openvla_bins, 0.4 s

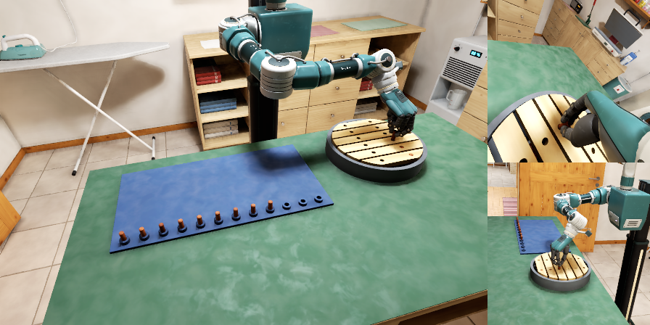R 492 -102 906, 4 79 61, 63 45 -63, 4, tips 15 36 124, 23 53 126, 6 57 125, -10 40 61, -21 40 55. Base. Camera 586, -4 -79 -61

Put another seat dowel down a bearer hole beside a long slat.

130 139 137 126 125 132 0 128 128 128 128 128 128 128 128 128 128 128 128 128 128 128 128 128 128
